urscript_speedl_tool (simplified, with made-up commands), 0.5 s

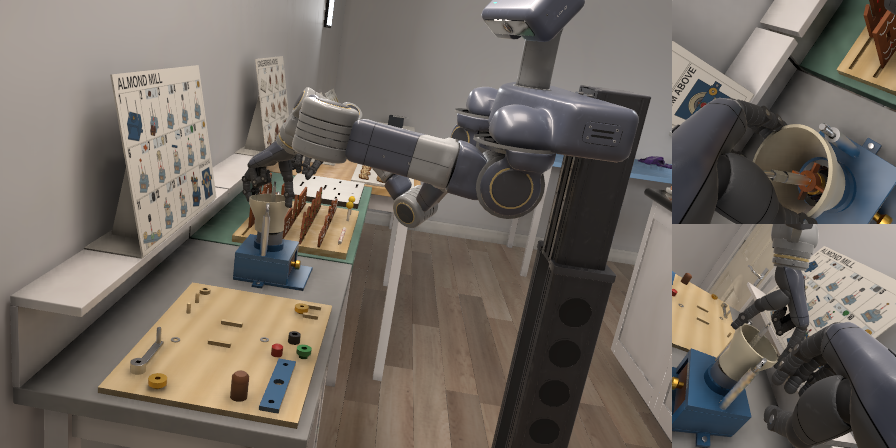R -31 333 1507, -27 85 -45, -39 -53 -75, 20, tips 15 30 124, 21 64 125, 4 64 125, -12 65 122, -28 67 109. L -99 370 1352, 8 100 -5, 85 -9 -52, 86, tips 15 1 125, 24 -100 126, 6 -99 125, -10 -42 56, -22 -41 51. Base. Camera 549, 4 29 96, 99 -13 0

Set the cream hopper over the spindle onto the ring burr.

right: speedl(in_tool([0.000, 0.000, 0.000, 0.00, 0.00, 0.00]), a=5)
right: rq_move(203)
right: set_thumb([0.000, 0.000, 0.000])
right: set_index([0.000, 0.000, 0.000])
right: set_middle([0.000, 0.000, 0.000])
right: set_ring([0.000, 0.000, 0.000])
right: set_little([0.000, 0.000, 0.000])
left: speedl(in_tool([0.001, 0.006, 0.009, 0.00, 0.00, 0.00]), a=5)
left: rq_move(67)
left: set_thumb([0.000, 0.000, 0.000])
left: set_index([0.000, 0.000, 0.000])
left: set_middle([0.000, 0.000, 0.000])
left: set_ring([0.000, 0.000, 0.000])
left: set_little([0.000, 0.000, 0.000])
set_base([0.000, 0.000, 0.000])
